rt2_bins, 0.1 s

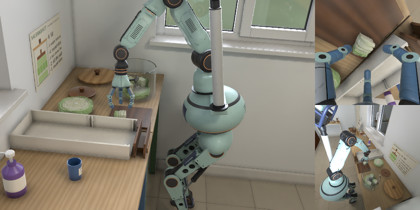R 364 229 89, -5 21 -98, -20 96 21, 78, tips 0 -47 147, 40 23 147, -41 24 146. Base. Camera 80 1771 924, 6 -88 -47, -99 -10 5

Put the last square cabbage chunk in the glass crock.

0 128 128 128 129 128 128 114 128 128 128 128 128 128 128 128 128 128 128 128
